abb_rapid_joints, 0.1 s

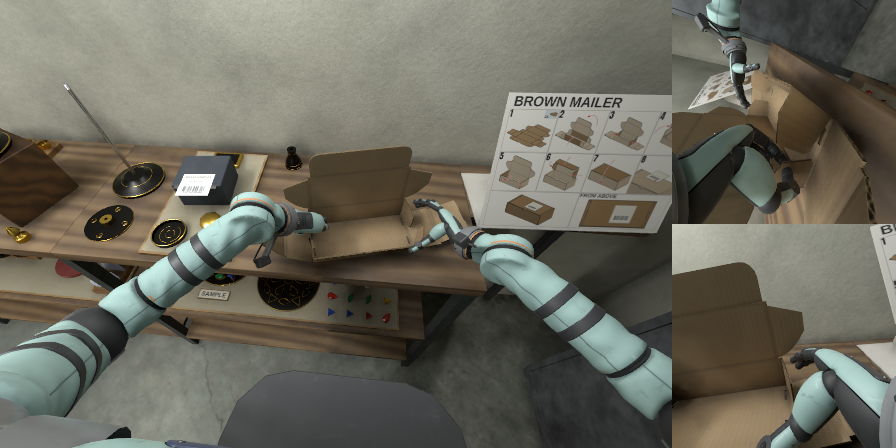R joints 20 43 -35 103 48 -29 77, 493 -119 58, 14 82 -56, 99 -14 5, 81, tips 13 -25 95, 18 102 96, 4 103 97. L joints 26 33 -34 107 54 -66 -21, 482 108 34, 51 12 -85, -23 97 0, 0, tips 15 -31 90, 16 -42 91, 6 -38 52. Torso joints 308. Base. Head 6 50. Camera 98 7 578, 59 7 -80, 10 -99 -1
T_ROB_R: MoveAbsJ [20.2,43.0,-35.3,103.2,47.8,-28.6,76.7], vmax, fine, tool0;
T_ROB_R: g_MoveTo 80.6;
T_ROB_R: Set_thumb [13.3,-25.0,94.6];
T_ROB_R: Set_index [17.7,102.5,95.8];
T_ROB_R: Set_middle [3.5,103.4,96.7];
T_ROB_L: MoveAbsJ [26.0,33.0,-34.3,107.3,54.4,-66.1,-21.5], vmax, fine, tool0;
T_ROB_L: g_MoveTo 0.0;
T_ROB_L: Set_thumb [14.9,-30.7,89.8];
T_ROB_L: Set_index [16.3,-42.4,90.8];
T_ROB_L: Set_middle [5.6,-37.7,52.5];
Set_torso [307.9];
Set_base [0.0,0.0,0.0];
Set_head [6.0,50.0];

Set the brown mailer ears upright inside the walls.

T_ROB_R: MoveAbsJ [23.3,43.9,-37.4,101.0,52.7,-30.4,78.1], vmax, fine, tool0;
T_ROB_R: Set_thumb [12.3,-22.9,95.7];
T_ROB_R: Set_index [17.8,102.7,95.7];
T_ROB_R: Set_middle [3.5,103.6,96.6];
T_ROB_L: MoveAbsJ [26.1,32.8,-34.5,106.4,54.6,-65.6,-22.0], vmax, fine, tool0;
T_ROB_L: Set_thumb [16.0,-42.8,84.5];
T_ROB_L: Set_index [19.2,-29.6,80.1];
T_ROB_L: Set_middle [5.6,-37.7,52.4];
